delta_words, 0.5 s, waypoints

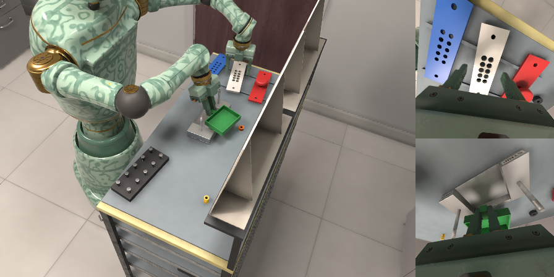R 52 902 869, 28 93 -23, 64 0 77, 15. L 166 932 1138, 0 100 1, 98 1 -22, 76. Base. Camera 984, 3 77 63, 100 -4 0

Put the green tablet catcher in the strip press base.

R left 77 down 7 away 45 ccw 14 tipright 1 close 5 L right 0 close 1 B500500500
